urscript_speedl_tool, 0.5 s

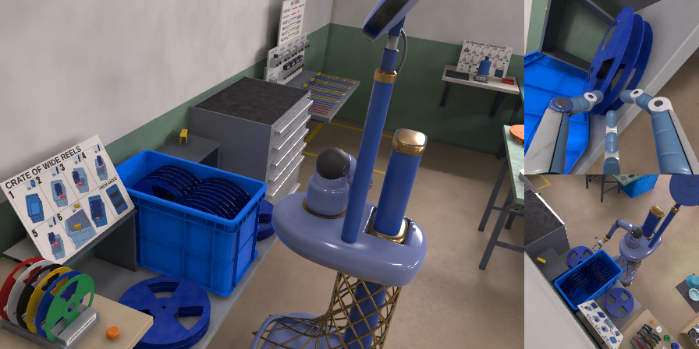R 228 1238 1833, -90 24 36, 22 97 -10, 30, tips 0 -23 147, 20 12 147, -20 11 146. Base. Camera 1293, 5 47 88, 100 -10 0

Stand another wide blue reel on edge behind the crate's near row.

speedl(in_tool([0.001, -0.009, 0.039, 0.00, 0.00, 0.00]), a=5)
rq_move(219)
set_thumb([0.000, 0.012, 0.000])
set_index([-0.009, -0.005, 0.000])
set_middle([0.008, -0.004, 0.001])
set_base([0.000, 0.000, 0.000])
